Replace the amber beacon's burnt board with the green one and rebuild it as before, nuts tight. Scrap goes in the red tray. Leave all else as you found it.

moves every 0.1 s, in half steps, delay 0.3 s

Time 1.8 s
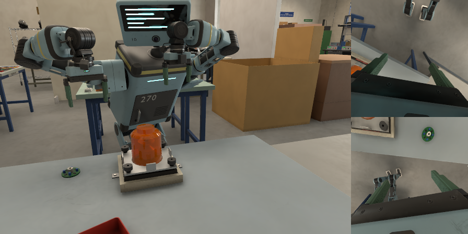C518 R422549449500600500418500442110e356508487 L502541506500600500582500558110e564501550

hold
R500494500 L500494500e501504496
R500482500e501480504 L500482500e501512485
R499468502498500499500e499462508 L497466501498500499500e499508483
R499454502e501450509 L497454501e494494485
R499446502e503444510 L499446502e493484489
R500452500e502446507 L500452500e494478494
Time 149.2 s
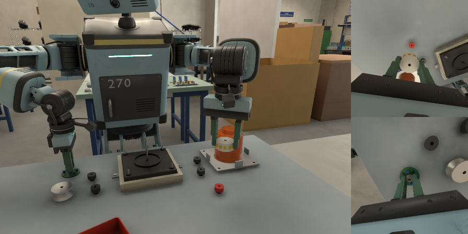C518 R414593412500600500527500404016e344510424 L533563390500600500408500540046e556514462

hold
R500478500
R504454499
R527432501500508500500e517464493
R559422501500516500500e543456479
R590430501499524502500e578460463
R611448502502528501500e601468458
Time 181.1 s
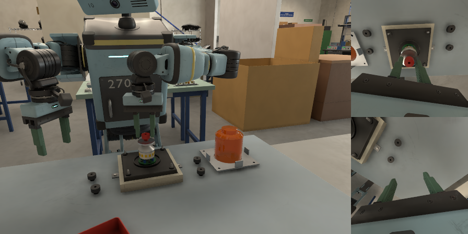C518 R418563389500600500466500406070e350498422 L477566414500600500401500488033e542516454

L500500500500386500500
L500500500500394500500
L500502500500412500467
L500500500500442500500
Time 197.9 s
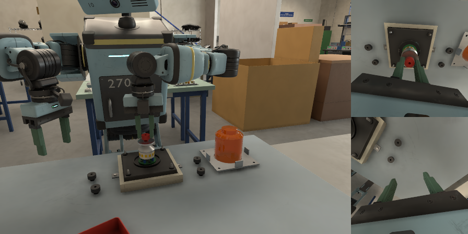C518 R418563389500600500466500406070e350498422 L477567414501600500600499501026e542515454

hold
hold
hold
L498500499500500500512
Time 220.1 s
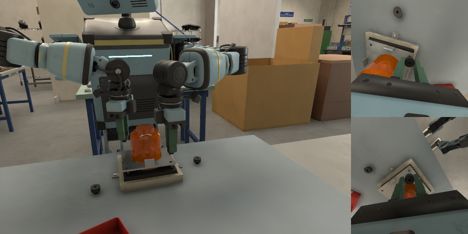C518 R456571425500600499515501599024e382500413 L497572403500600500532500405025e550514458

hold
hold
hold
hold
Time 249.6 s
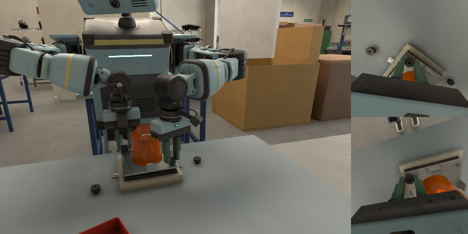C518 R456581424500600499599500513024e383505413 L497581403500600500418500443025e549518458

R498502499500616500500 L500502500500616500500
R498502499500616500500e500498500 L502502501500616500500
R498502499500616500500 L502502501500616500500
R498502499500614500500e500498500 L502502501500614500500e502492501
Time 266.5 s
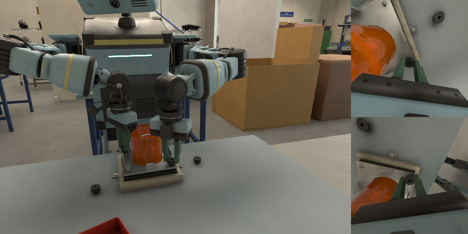C518 R456582424500600500433500574023e383505413 L497582403500600500594500467023e549517458

hold
R497496501 L500496500500502500500
R497482501 L500482500
R500462500 L502468501500494500500
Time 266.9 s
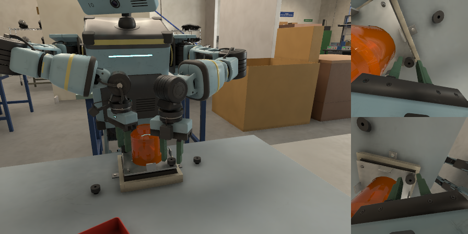C518 R456582424500600499433500574036e383505413 L497582403500600500594500465036e549517458

R501436496500496500500 L511462510500468500500
R498418493500490500500 L520466522500440500500
R491434476500466500500 L526484528500418500500e533482520
R485464457500438500500 L530504531500404500500
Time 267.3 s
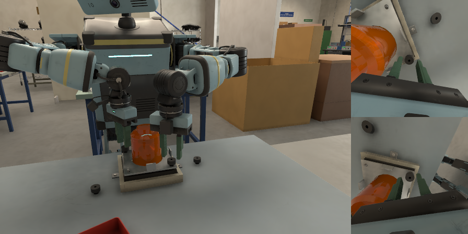C518 R456576424500600500432500574036e383503413 L497577403500600500595500469036e550515458

R479498442500420500500e474508502 L530516531502402501500
R479522438500412500500e481518500 L528516529502406501500
R477532437499408502500e484526499 L528516529500408500500
R478534440499408502500e484526499 L528516529500410500500
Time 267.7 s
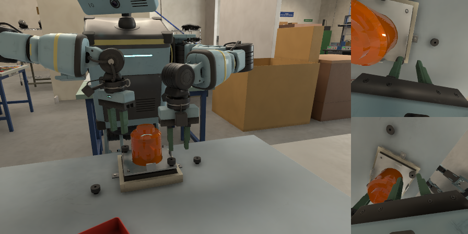C518 R454564418500600500412500548036e378497414 L503575410500600500595500531036e556512462

R479534438500408500500e485526499 L528514530500412500500
R477534437500408500500e490528499 L528514530502412501500
R479532438498408499500e492524499 L528514529502410501500
R479532438498408499500e496522499 L528516529500408500500
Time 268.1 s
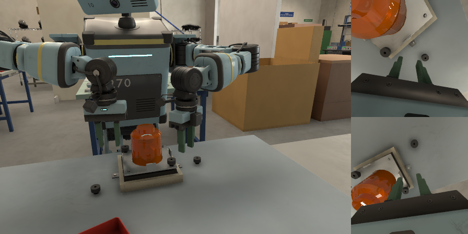C518 R449571404499600500402499483036e374502414 L509578416500600500554500584036e563513468

R478534440500410500500e498522499 L528516530501408498500
R483534456500434500500 L525512525501420498500
R492530474498462499500 L521510520500436500500
R498520489498482499500 L511506512500462500500
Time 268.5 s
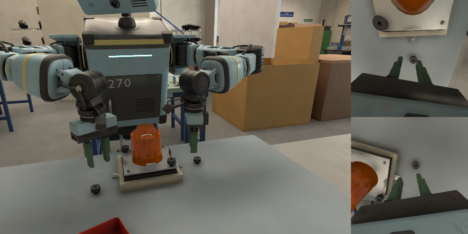C518 R444578390500600500435500424036e372508414 L515582422500600500490500599036e569515474

L504502506500486500500
hold
hold
hold
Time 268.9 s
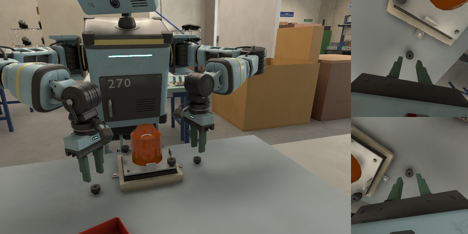C518 R443583386500600500456500410036e373512413 L518583426500600500452500588036e573516478

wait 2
R499510502 L499510497
R499522502 L499522497
R500536500 L498536499
R501540498 L500540500
R500534500 L500536500
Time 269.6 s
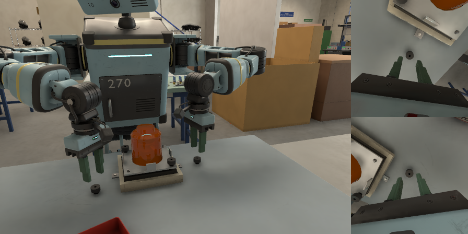C518 R443584386500600499456500410036e373512413 L518584426500600500452500588036e573516478

R499524502 L500524500
R500512500 L500514500
L500504500
R500500500
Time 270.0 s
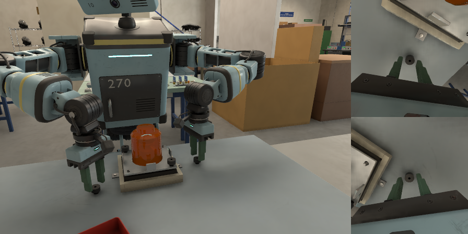C518 R443591386500600500456500410036e374516413 L518592426501600500452500588036e572520478

R500500500500500500463 L500500500500500500464
hold
hold
hold
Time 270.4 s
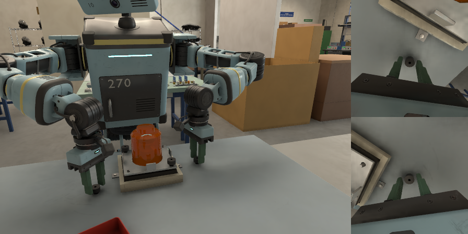C518 R442593386500600500456500410036e374517413 L518593426501600500452500588036e572521478

hold
hold
R500490500500470500500e503488499 L500488500500480500500
R500476500500438500500 L500474500500456500500
R502464501500412500500 L497462501500430500500
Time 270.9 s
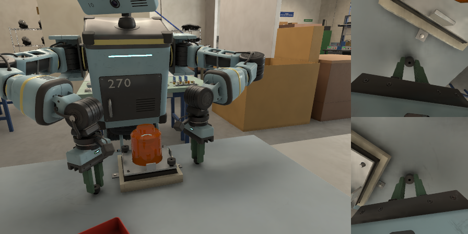C518 R442593386500600500456500410024e374517413 L518593426501600500452500588025e572521477

R502462501499396502500 L492458504500412500500e501480498
R508464503499390502500 L482460504500406500500e496480492
R517466506500388500500e511480498 L470464509502402501500e490486486
R527472509500388500500e520484498 L458472511502402501500e483494482
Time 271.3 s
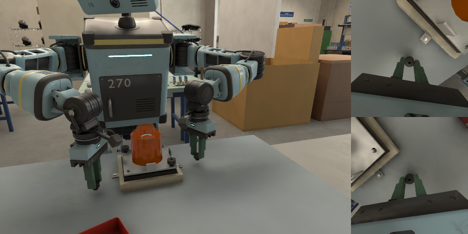C518 R443589386500600500495500400024e373514413 L518589426500600500428500569025e573520478

R534476512500386500500e525490496 L451476513501402498500e478494478
R538478513500386500500e528494497 L447480514501402498500e475496475
R538480513500388500500e531494496 L447482514500402500500e475498475
R540478513500390500500e530492498 L449480514500402500500e475494475
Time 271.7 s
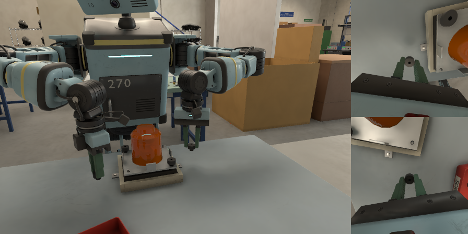C518 R446581387500600500570500429023e375511413 L512581428500600501400500505025e571517476

R542480514500388500500e533494496 L448482516500400500500e473496474
R540478513500386500500e532494498 L447480514500400500500e470494475
R538480513500390500500e532494500 L449480514502404501500e468494475
R532484511500406500500e527496501 L458484511502422501500
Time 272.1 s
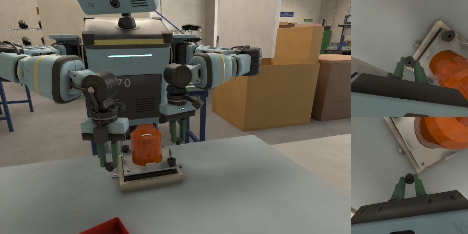C518 R454577390499600500600501504023e382509412 L501577430501600500422501437025e566516470

R527488509500424500500e523500499 L472490507500444500500
R515492505500456500500e513498500 L486494504500470500500
hold
hold
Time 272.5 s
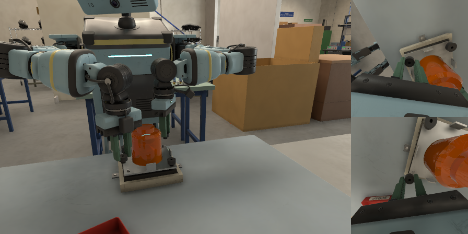C518 R462573393499600500567501574024e389508412 L490573433500600501479501402025e559514465

L500500500
hold
hold
hold
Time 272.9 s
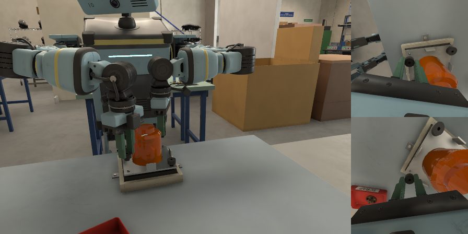C518 R464572394499600500552501586024e391508412 L488572433500600501492501400025e558514464

R499514502 L500516500
R499530502 L502530501
R499538502 L502536501
R500532500 L500532500
R500524500 L500526500
R499518502 L500518500
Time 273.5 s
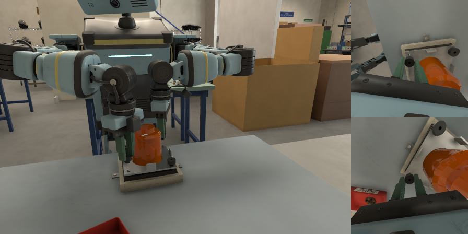C518 R464575394499600500552501585024e391510412 L488575434500600501492501400025e558516464

hold
R500504500
hold
hold
